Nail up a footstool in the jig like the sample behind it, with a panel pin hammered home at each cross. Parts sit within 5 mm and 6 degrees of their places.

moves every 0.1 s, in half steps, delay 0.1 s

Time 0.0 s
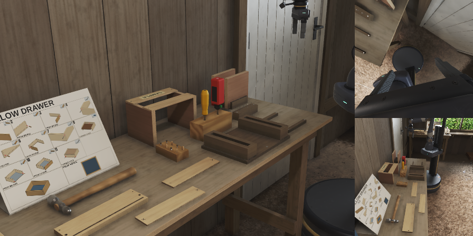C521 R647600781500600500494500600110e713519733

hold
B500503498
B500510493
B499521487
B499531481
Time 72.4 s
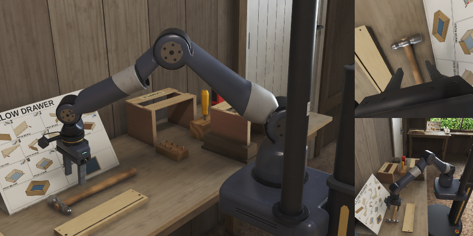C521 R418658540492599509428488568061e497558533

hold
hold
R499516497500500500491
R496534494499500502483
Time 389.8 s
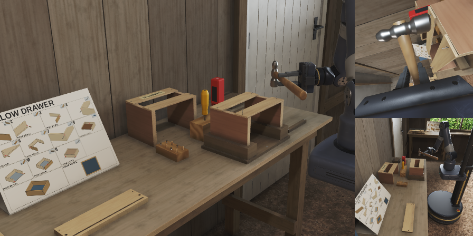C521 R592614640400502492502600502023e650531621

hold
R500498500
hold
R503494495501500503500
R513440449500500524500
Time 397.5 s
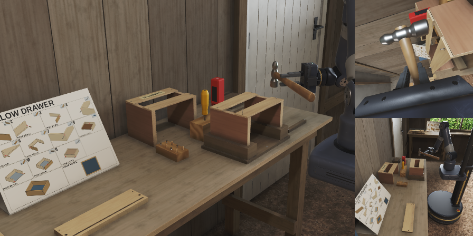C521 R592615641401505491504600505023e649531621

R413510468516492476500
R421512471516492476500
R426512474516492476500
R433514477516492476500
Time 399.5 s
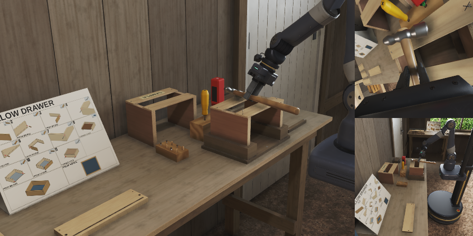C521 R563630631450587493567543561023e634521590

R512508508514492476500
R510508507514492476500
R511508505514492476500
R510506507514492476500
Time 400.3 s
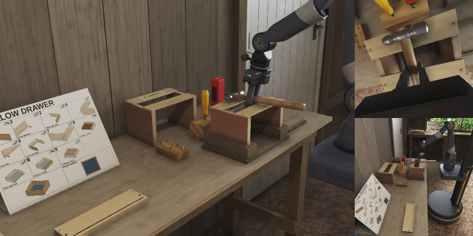C521 R566633634485598509567504574023e628522590

R502508501500500500500
R500506500
hold
R502500501
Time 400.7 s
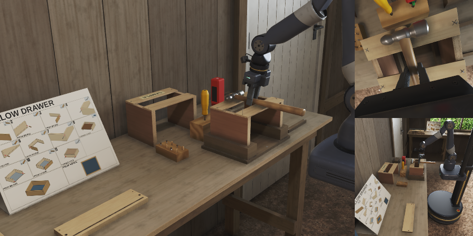C521 R566635634485598509567503574023e627522590

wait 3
R502500501
R502506501498500499521
hold
hold
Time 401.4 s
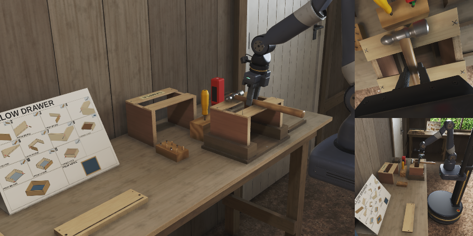C521 R566636635485599509567503574033e627523591

hold
hold
hold
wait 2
R489500508
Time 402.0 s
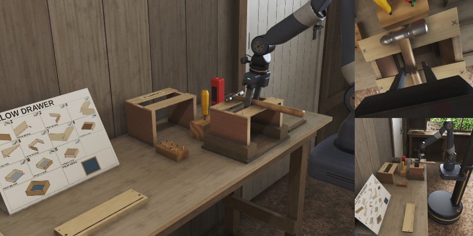C521 R566636634485599509567503574044e627523591

R479500521499500497500
R477506525497502488500
R481512522496502480500
R485514517495502478500
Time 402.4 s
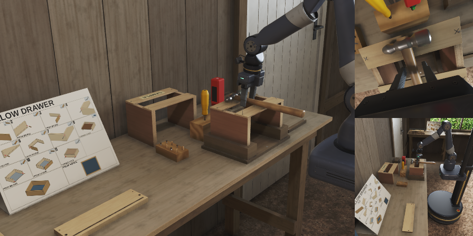C521 R562637638492599507568500573044e622525594

R489512515494502480500
R494506508497502488500
hold
hold
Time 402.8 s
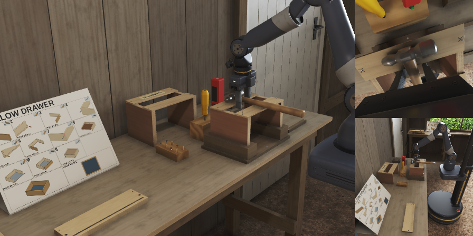C521 R560639641504600504569494573044e613529599

hold
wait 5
R502500501500500500460
R502500501500500500460
R502498501500500500461
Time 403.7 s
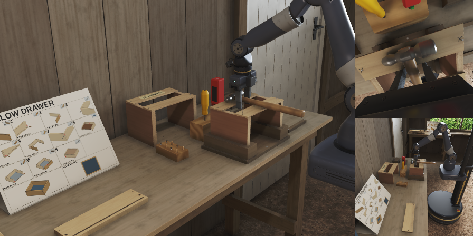C521 R560639641504600505569494573040e613529599

R503498499
hold
hold
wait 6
R504476500
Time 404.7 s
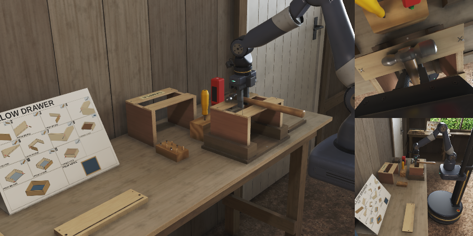C521 R560639641504600505569494573024e613529599

R504456500499500502500
R507452499494504508500
R512458497489510515500
R518470495483512521500
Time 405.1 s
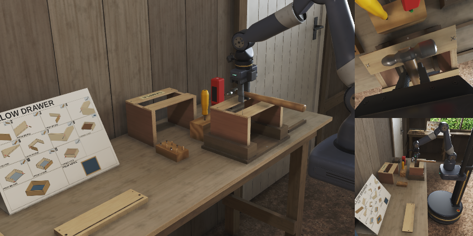C521 R561632641500600501570499571024e619526597

R519482493479514525500
R520488494479516525500
R520488496479516525500
R518488495479514525500
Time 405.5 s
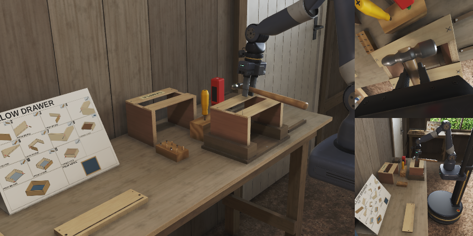C521 R564629640484598489575520563024e625524597

R520490496479514525500
R520488496481514526500
R519486498483514527500
R519486498483516527500
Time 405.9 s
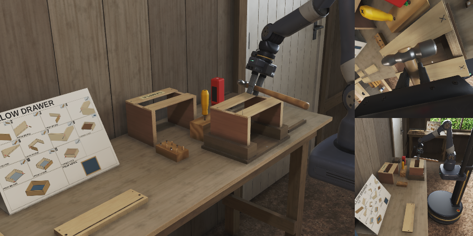C521 R568626639460588476575547547024e632523598

R519488498483516527500
R519488498484514530500
R519486498485514531500
R521486499486516529500
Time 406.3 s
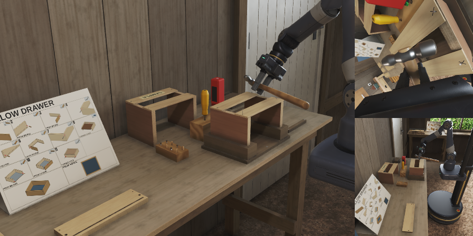C521 R572624639439574471566568532024e636523600

R520486500486516529500
R520486500488514530500
R520484500490514531500
R520484500491516533500
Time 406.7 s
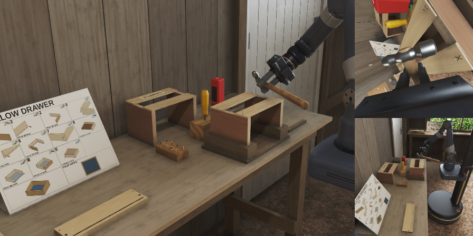C521 R576621639421555473552583518024e639524603

R521484503491516533500
R521484503492514531500
R521484501494514531500
R521484501494514532500
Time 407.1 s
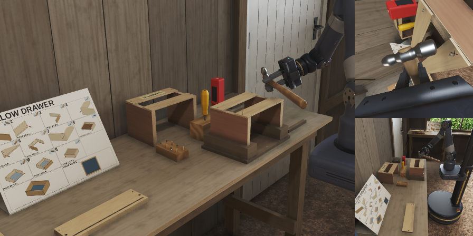C521 R580618640409535479534594508024e642525608

R521484501494514532500
R521486503493514528500
R519488502495512524500
R511492501497506516500
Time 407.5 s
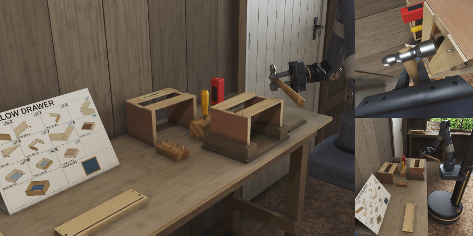C521 R585615640401512489512599501024e645529617

hold
hold
hold
hold
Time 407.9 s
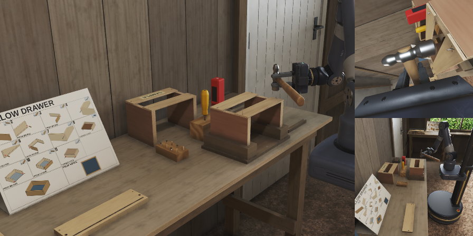C521 R586615640400505492505600499024e646531620

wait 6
R498498499
hold
hold
hold
R522426486499500530500
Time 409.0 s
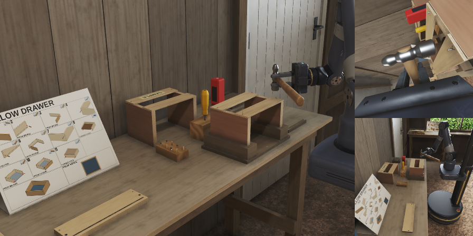C521 R586615640400505492505600499024e646531620

R542366478496500556500
R535400483497500543500
R505488494500500509500
R467638500503500457500
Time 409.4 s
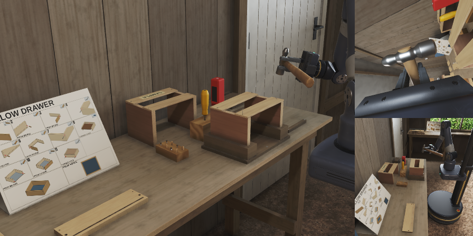C521 R591598637402480492480598497024e648529617

R448740497506500423500
R485574499500500476500
R538336505493500548500
R548308501492498558500
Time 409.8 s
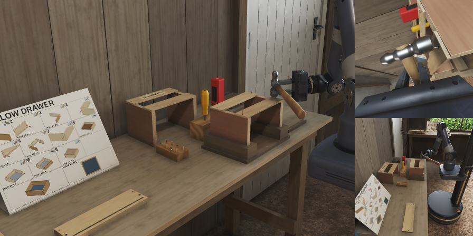C521 R587615638400497492497600499026e645535627

R522422491
R478598496501502470500
R446742497506502423500
R475620497503500461500
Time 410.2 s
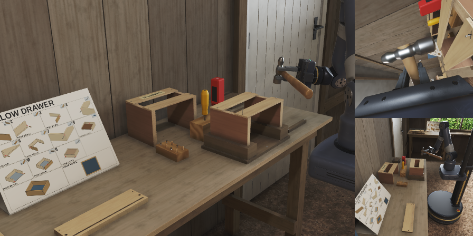C521 R587614637400497493497600499024e648531621

R532362502496500540500
R551288500492500563500
R531386490495498533500
R487562494500500480500
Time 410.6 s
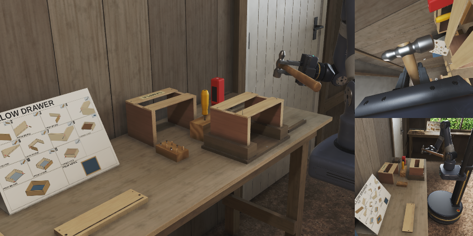C521 R591597636403479492479598498024e648529618

R450726498505502429500
R466656497503500451500
R520404500498498528500
R550288502491500565500
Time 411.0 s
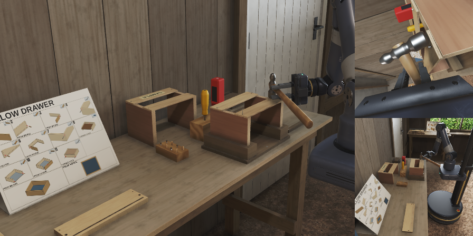C521 R585622636400504492504600500025e645537629

R539358492495498542500
R496522494499500493500
R456694499504502440500
R459694498505500438500
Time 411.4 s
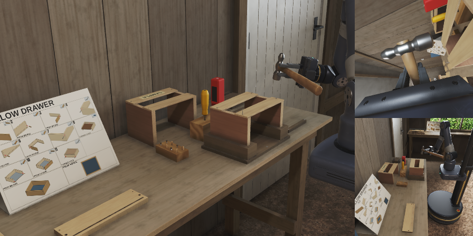C521 R589609635401490493490600498024e648530619

R509460500499498511500
R545314508492500554500
R532422522497500512500
R502564532501500465500
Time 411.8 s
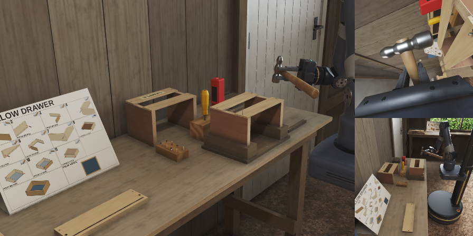C521 R591604636401487492487599499024e648531620

R494572526501500470500
R498520508
hold
hold
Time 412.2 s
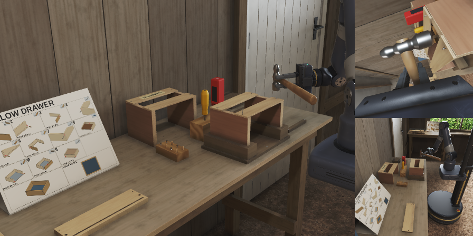C521 R590616641400505492505600499023e648532622

hold
R520424476499500535500
R538362456496500564500
R532398469497500547500
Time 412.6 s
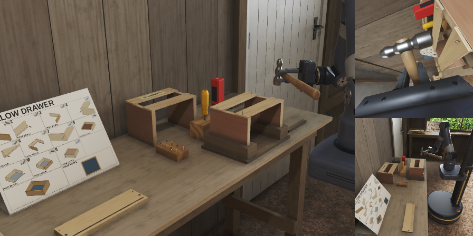C521 R593605637401488492488599498023e649531620

R507484490499500511500
R465630499503500461500
R439740498506500423500
R477592498501498470500
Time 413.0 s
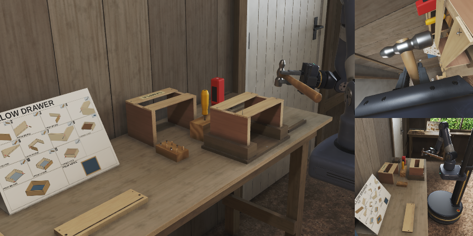C521 R590616635400495493495600498023e650533624

R539352503497500543500
R558292499494500564500
R534396489498498532500
R486560498500500482500
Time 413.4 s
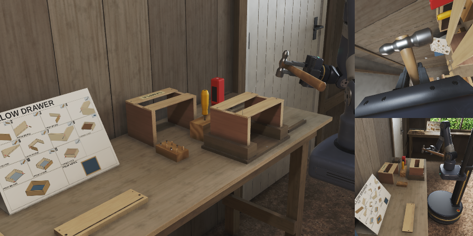C521 R595598634403475492476597498023e651531620

R445714500504502431500
R457678497505500443500
R516440499499500517500
R555294502491500562500
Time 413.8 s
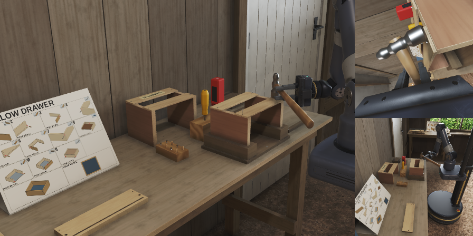C521 R589623634400502492502600501025e647539632

R545344493496498547500
R505488494498498504500
R461654499501502452500
R444728498504502427500
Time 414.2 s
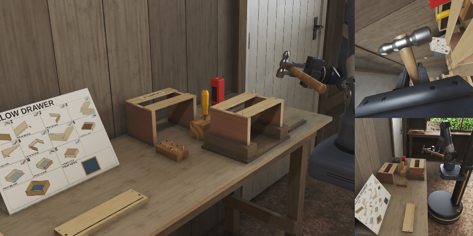C521 R592613634401491493491600498023e650534626

R490544498501498485500
R546322502495498553500
R555306497494498559500
R526420492
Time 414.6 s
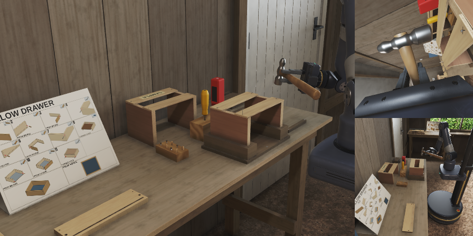C521 R595602634402479492480598498023e650533624

R477592498500502471500
R441734499505502425500
R466636497504498455500
R527390499498498532500
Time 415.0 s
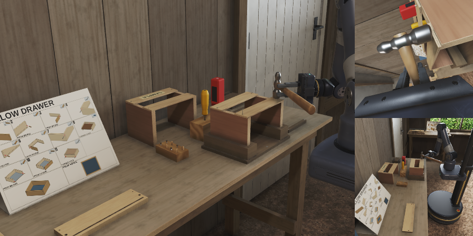C521 R589626633400503492502600501027e649538630

R547322513493500548500
R508470535500500496500
R472582549501500461500
R479564530501500474500
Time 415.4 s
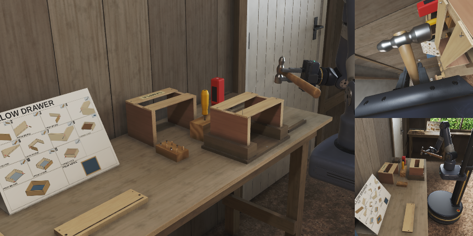C521 R592611638401494492494600499023e650532622

R497514507
hold
hold
hold
